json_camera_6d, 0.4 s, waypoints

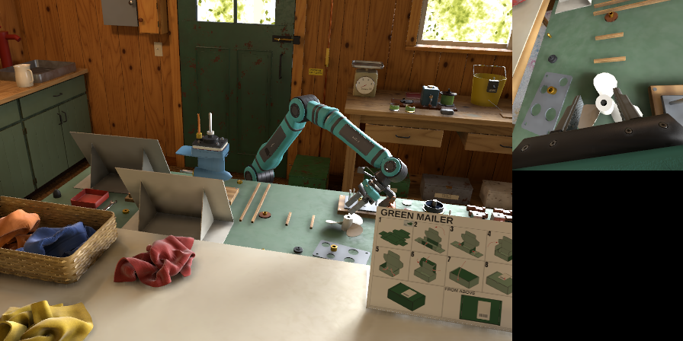R 373 146 1790, -69 67 27, 1 -36 93, 56. Base. Camera 967, 2 -91 -41
{"arm": {"position": [0.373, 0.146, 1.790], "rotation": [-0.723, -0.647, -0.243, 0.013, -0.364, 0.931], "gripper": 0.056}, "base": [0.000, 0.000, 0.000]}

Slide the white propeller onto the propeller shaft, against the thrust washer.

{"arm": {"position": [0.375, 0.149, 1.795], "rotation": [-0.717, -0.646, -0.261, 0.037, -0.409, 0.912], "gripper": 0.056}, "base": [0.000, -0.001, 0.000]}
